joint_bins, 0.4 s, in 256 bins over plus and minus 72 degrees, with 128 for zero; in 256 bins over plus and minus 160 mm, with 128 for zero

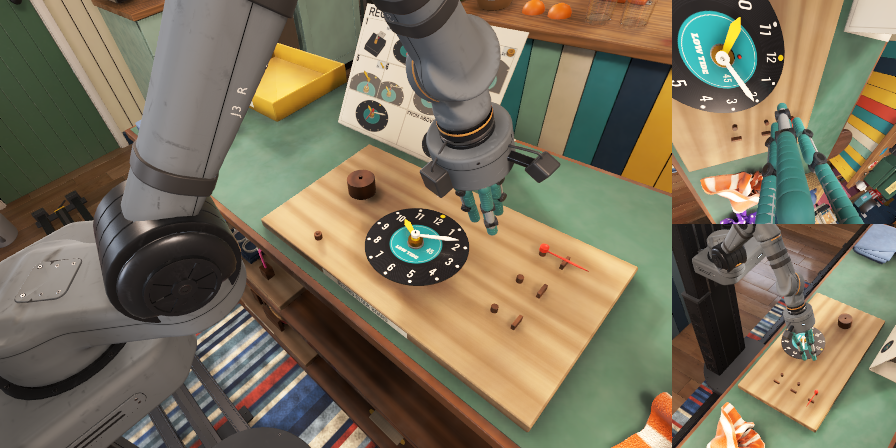R joints 40 -28 29 119 -5 15 -153, 591 -192 986, 32 -8 -94, 64 75 16, 27. Torso joints 830. Base. Camera 152 -400 1452, 41 58 -70, 72 -68 -14

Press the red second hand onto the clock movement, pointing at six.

124 140 147 91 124 160 125 54 128 128 128 128
